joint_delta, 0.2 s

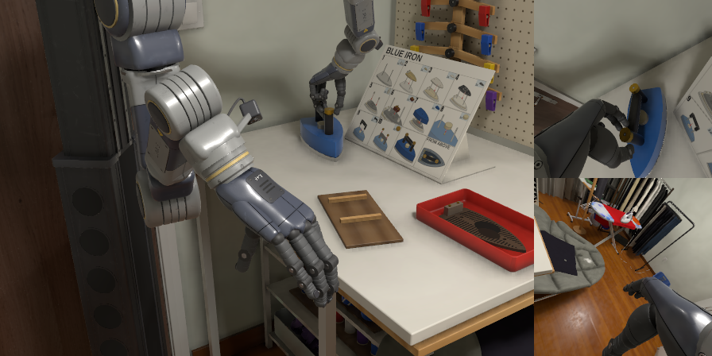R joints 41 4 20 127 23 -100 -31, 303 -420 1040, 0 0 -100, 94 -34 0, 96, tips 15 -12 123, 21 106 124, 4 106 125, -13 107 122, -28 104 102. L joints 10 95 139 83 17 37 -75, 298 530 948, 1 0 -100, 81 -59 1, 31, tips 15 -24 124, 24 -69 125, 6 -70 125, -10 -40 66, -22 -39 60. Torso joints 717. Base. Camera 394 -1030 1441, -16 90 -41, 99 16 -4

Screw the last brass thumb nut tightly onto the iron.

L500498498499498501500501t500499500i500499500m500501500r500500500l500500500
